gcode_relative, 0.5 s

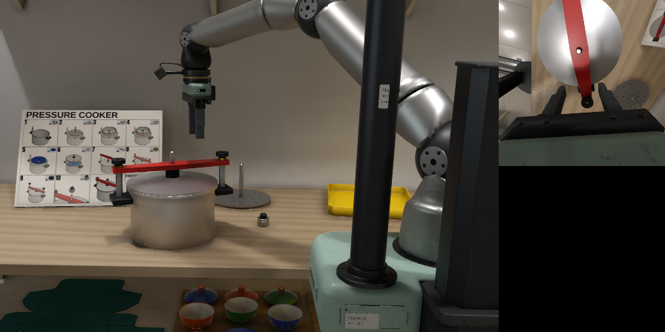R 505 466 264, 0 0 -100, 94 34 0, 58. Base. Camera -830 323 498, 97 1 -23, 1 -100 2

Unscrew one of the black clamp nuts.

G91 G1 X-19.2 Y52.3 Z-21.4 A0.0 B-0.1 C3.4 S58.2
